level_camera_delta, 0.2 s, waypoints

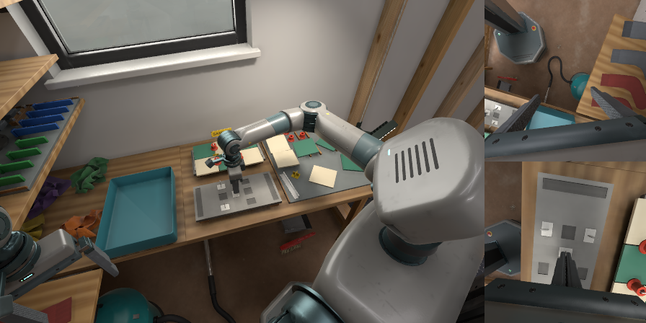R -74 753 590, 0 100 0, -22 0 98, 1. L -372 502 137, 0 100 0, -76 0 -65, 128. Base. Camera 817, -4 70 71, 100 6 0

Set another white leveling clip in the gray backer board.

R499502501500500500499 L501500500500500500500
